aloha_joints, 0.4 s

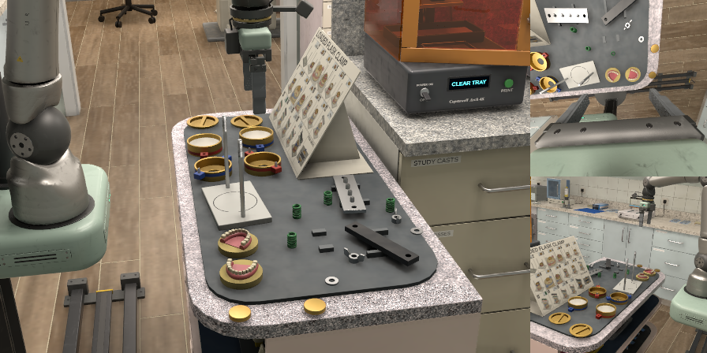R joints 28 4 7 101 0 75 -20, 432 -149 331, 0 0 -100, -1 -100 0, 110. Torso joints 481. Base. Camera 283 -1300 741, 13 89 -44, 99 -15 -3
[0.483, 0.063, 0.126, 1.763, -0.008, 1.316, -0.349, 1.00, 0.481, 0.000, 0.000, 0.000]

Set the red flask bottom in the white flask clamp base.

[0.367, 0.074, 0.206, 1.884, -0.018, 1.188, -0.133, 1.00, 0.481, 0.000, 0.000, 0.000]
